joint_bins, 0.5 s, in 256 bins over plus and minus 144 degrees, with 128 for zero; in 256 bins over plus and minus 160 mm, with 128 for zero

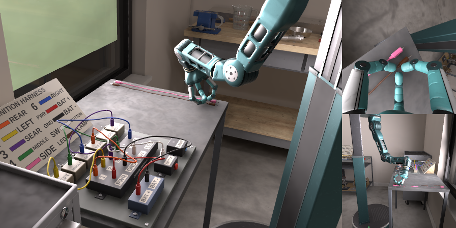R joints 56 18 79 -33 -87 -160, 200 -348 812, -47 24 -85, 0 96 26, 14, tips 0 -16 136, 13 7 136, -13 8 136. Torso joints 710. Base. Camera 494 888 1397, -11 -88 -46, -99 9 6

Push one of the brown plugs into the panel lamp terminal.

129 126 130 128 128 127 23 128 129 128 128 128 128 128 128 128 128 128 128 128
